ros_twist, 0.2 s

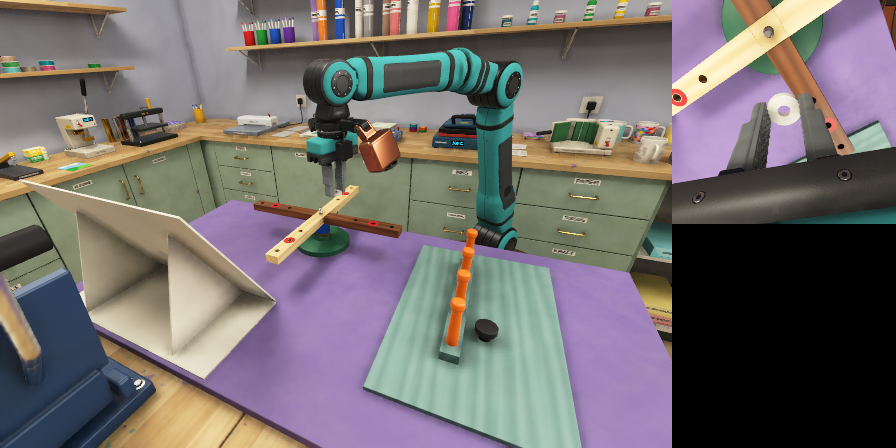R 719 -277 167, 0 0 -100, -98 22 0, 26. Camera 1284 119 440, -72 -51 -47, -56 83 -5

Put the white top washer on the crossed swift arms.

twist: {linear: {x: -0.023, y: -0.135, z: -0.078}, angular: {x: 0.01, y: -0.02, z: -0.10}}
gripper: {position: 0.017}
